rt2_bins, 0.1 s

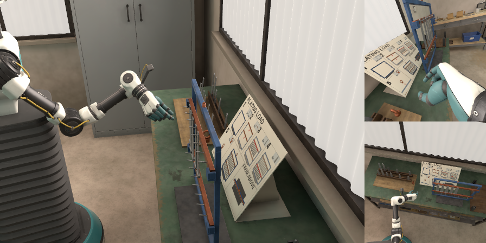R 608 -340 973, 72 -22 -65, -28 -96 1, 17, tips 15 25 124, 15 69 125, 6 44 74, -10 40 66, -21 39 60. Base. Camera 198 -1583 1681, 30 82 -49, 93 -36 -3

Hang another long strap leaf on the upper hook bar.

0 128 128 128 128 128 128 212 128 128 128 128 128 128 128 128 128 128 128 128 128 128 128 139 144 128
